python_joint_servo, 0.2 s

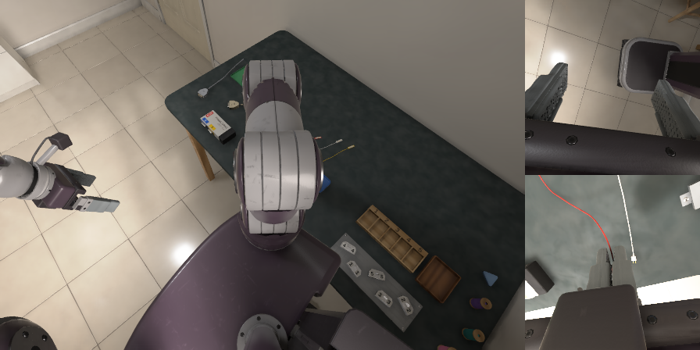R joints 52 -6 95 79 -10 -3 77, 240 -415 86, 16 -19 -97, -86 46 -23, 7. L joints -17 33 -7 111 30 46 83, 422 -6 313, -9 -35 -93, -100 6 7, 94. Torso joints 792. Camera -21 -51 867, 27 -36 -90, -80 -60 0
right.servo_j([0.905, -0.108, 1.661, 1.383, -0.174, -0.051, 1.345])
right.gripper.move(0.007)
left.servo_j([-0.297, 0.578, -0.119, 1.930, 0.521, 0.806, 1.444])
left.gripper.move(0.094)
torso.move(0.792)

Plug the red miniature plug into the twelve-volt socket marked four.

right.servo_j([0.957, -0.133, 1.673, 1.439, -0.016, -0.117, 1.113])
right.gripper.move(0.000)
left.servo_j([-0.297, 0.580, -0.113, 1.932, 0.526, 0.796, 1.436])
torso.move(0.795)
